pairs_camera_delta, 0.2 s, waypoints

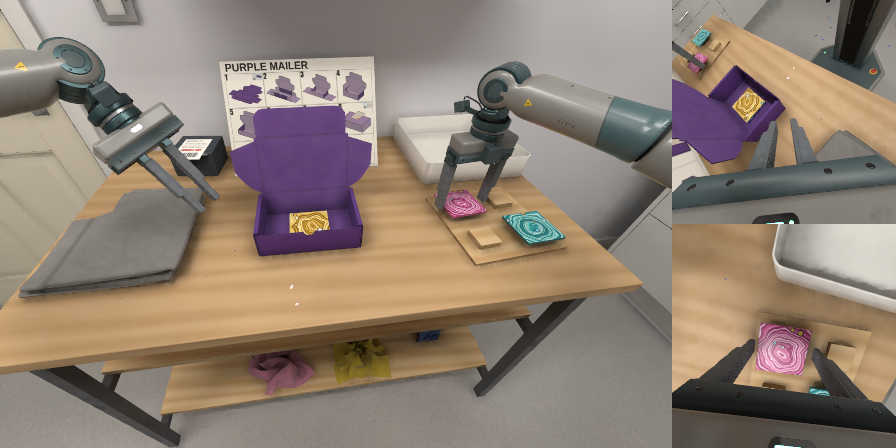R 303 -60 695, 0 74 68, 97 -17 18, 106. L -246 -44 539, 56 70 44, -53 71 -46, 25. Base. Camera 461, 0 -74 -67

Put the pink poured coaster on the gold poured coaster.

R: position x=+0 y=+0 z=+0 rotation rx=-0.1 ry=+0.0 rz=+0.1 grip=-50 | L: position x=+0 y=+0 z=+0
